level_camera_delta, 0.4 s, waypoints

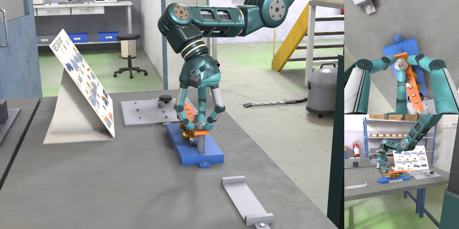R 57 332 1073, -1 100 0, -78 0 63, 28, tips 0 -22 152, 19 11 152, -19 11 152. Camera 429, -1 28 96, 100 2 0

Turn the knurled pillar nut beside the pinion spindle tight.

R500501500500547500481t500506498i492495496m508495497
